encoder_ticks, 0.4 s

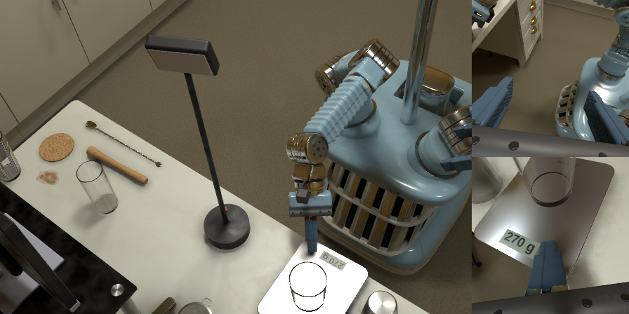R joints 111 -57 103 75 68 53 130, 644 98 787, 58 44 -69, 61 -79 1, 0. L joints -27 -21 -29 94 21 94 98, 323 260 917, 18 -77 -62, -98 -17 -6, 94. Torso joints 226. Camera 1177 488 2011, -41 -45 -79, -62 78 -12
3307,1403,3221,2901,2822,2646,3528,0,1746,1811,1723,3117,2285,3113,3165,94,226

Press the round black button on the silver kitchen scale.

3294,1420,3197,2884,2797,2679,3554,40,1746,1811,1724,3117,2285,3113,3165,94,226
